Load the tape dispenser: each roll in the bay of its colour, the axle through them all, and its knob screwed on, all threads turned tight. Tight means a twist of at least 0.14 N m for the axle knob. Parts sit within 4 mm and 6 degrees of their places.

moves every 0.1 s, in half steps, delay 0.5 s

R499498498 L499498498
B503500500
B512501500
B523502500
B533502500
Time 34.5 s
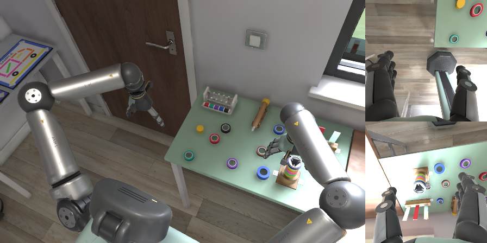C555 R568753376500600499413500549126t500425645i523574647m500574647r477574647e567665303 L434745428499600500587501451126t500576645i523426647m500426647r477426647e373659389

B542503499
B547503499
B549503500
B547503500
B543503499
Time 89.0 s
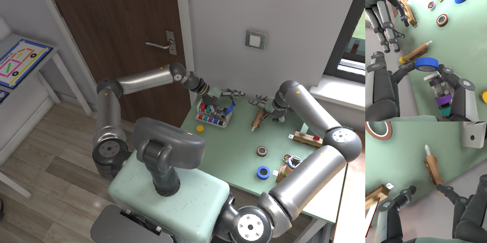C555 R568786449496595531430476567042t500470645i523603629m500529647r477598633e590694355 L521778458570569481434551445043t500533645i523411640m500471646r477417643e401720446

L500522525480488506500
Rr500504496 L503512510
hold
hold
Rr500506494
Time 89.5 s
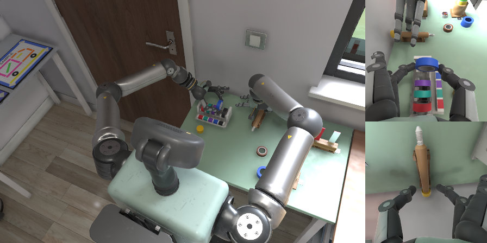C555 R561792463516594530412500547042t500470645i523603629m500529647r477598633e570695375 L511785470572562469455507411043t500533645i523411640m500471646r477417643e399725445

L501498497500500500500
hold
R503498496r500504496
R504500495
hold
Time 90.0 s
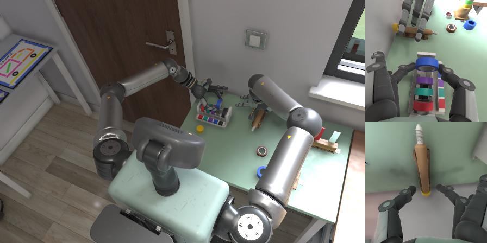C555 R561792463516594530412500547042t500470645i523603629m500529647r477598633e570695375 L512787472572562467458501409043t500533645i523411640m500471646r477417643e402727446

hold
hold
Rr500504496 L499510498
L500522500
L500538500
L499546498
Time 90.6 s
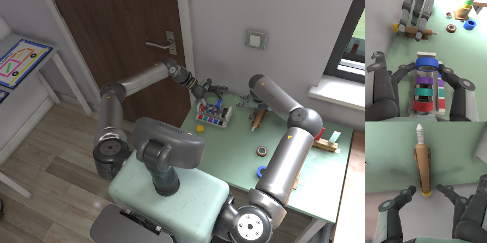C555 R561792463516594530412500547042t500470645i523603629m500529647r477599633e570695375 L512787472572562467458501409043t500533645i523411640m500471646r477417643e402727446

Rr500504496 L501544497
L501534497
L500524496
L499512498t500490498m500515496r500501500
Rr500504496 L499506498t500497499m500505499
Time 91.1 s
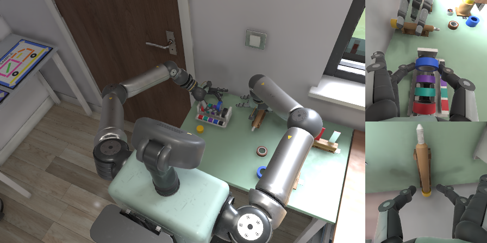C555 R561792463516594530412500547042t500470645i523603629m500529647r477598633e570695375 L512794473572562467458500409043t500533645i523411640m500471646r477417643e404729446

Lt500501500m500499500r500499500
Rr500506494 L501500497r500499500
Lt500501500
Lt500501500m500499500
Rr500504496 Lt500503500m500497500
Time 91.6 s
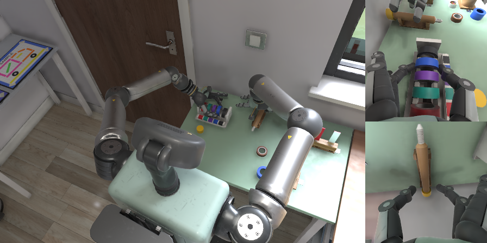C555 R561792463516594530412500547042t500470645i523603629m500529647r477598633e570695375 L512801473572561467458500409044t500533645i523411640m500471646r477418644e406732445

Lt500506500i500496497m500493500r500494496
Lt500505500i500493495m500494500r500490493
L502498495t500503500i500490492m500496500r500489492
L503498494t500500501r500487491
Rr500504496 Lt500499500r500490493
Lt500499500i500493494r500493494
L501496497r500497497
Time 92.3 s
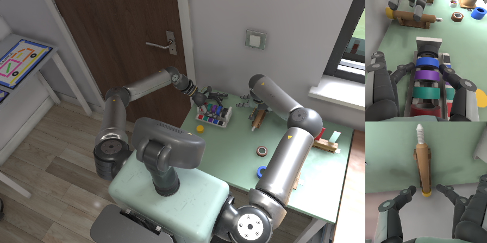C555 R561792463516594530412500547042t500470645i523603629m500529647r477599633e570695375 L512802473572562467458500409052t500537645i523411640m500467646r477416643e406733445

Lr500498498
R501504497r500504496 Lr500497498
R503516496500502500500 Li500499499
R503532496
R504546498500502500500e489530513 Lr500498498
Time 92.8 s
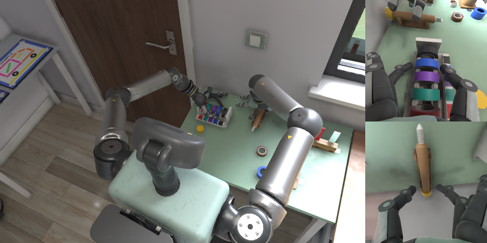C555 R561792463516594530412500547042t500470645i523603629m500529647r477598633e570695375 L512802473572562467458500409058t500539645i523403634m500463646r477399631e406733445

R503550496500502500500t500503500m500497500e487530514 Lr500499499
R501538497t500506500m500493500
R503522496t500509500m500490500
R501508497t500511500m500489500
R501500497t500511500m500489500
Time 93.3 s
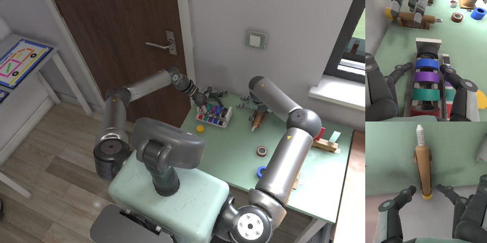C555 R562796463516594530412500548042t500470645i523603629m500529647r477598633e570697376 L512801473572562467458500409058t500539645i523398630m500463646r477399630e406733445

Rt500504499i500499501m500494498r500504496
Rt500508497i500495504m500486494r500502499
Rt500513494i500494505m500477489r500499501
Rt500516493i500494505m500476488r500495503
Rt500517493i500494505m500476489r500493505
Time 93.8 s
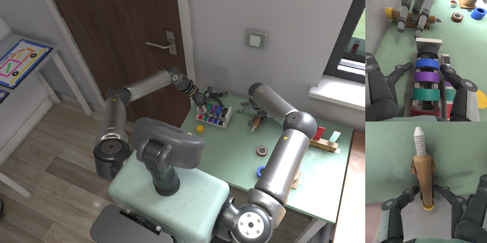C555 R562805463517594529413500549025t500477645i523603629m500520647r477598633e568702377 L512801473572562467458500409058t500539645i523399630m500463646r477398629e406733445

Rt500516494i500494505r500494505
Ri500493505r500493504
Ri500493504r500493504
Ri500494504r500494504
R499496498i500494504r500493504
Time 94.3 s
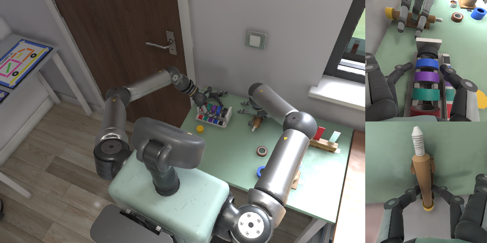C555 R562805463517594529413500549018t500481644i523597633m500516646r477596634e568702377 L512801473572562467458500409058t500539645i523399630m500463646r477398629e406733445

Ri500494503
Ri500497501r500498501
Ri500499501r500498500
Ri500497501r500498500 L501496497
L501482497
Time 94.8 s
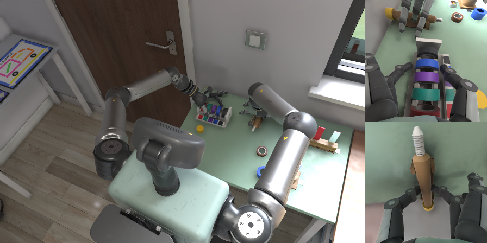C555 R562805463517594529413500549018t500481644i523588640m500516646r477586641e568702377 L512801473572562467458500409058t500539645i523399630m500463646r477398629e406733445

R500496496i500500499r500498501 L500460496t500499500m500501500
R500484496i500498501 L496430484506504499500
R500466496 L493404470517512498500t500496500i500500499m500506500r500501501e467454506
R490438494 L486392456532526497500t500499500i500499499m500501500r500499500e461438503
R480416492500498500500 L477398447545538495500m500501500e462440502
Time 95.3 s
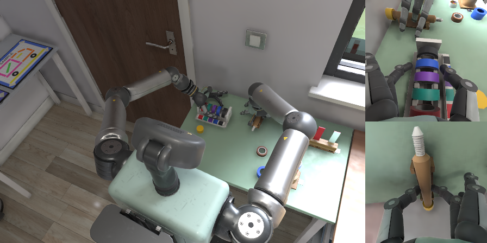C555 R562805463517594529413500549018t500481644i523581644m500516646r477579644e568702377 L512801473572562467458500409058t500539645i523399630m500463646r477398629e406733445

R463422490496476500500 L471412450551546494500t500494499i500498498m500508499r500501501e468440499
R447444489488452499500 L470430455554550494500t500499500i500497497m500501500r500501500
R443464490487438500500 L470444464553554497500t500497500m500503500
R444474489489432501500 L469454471551556498500t500500501m500497500r500498498
R446480488492430502500 L469460476550558496500i500497497m500498500r500498498
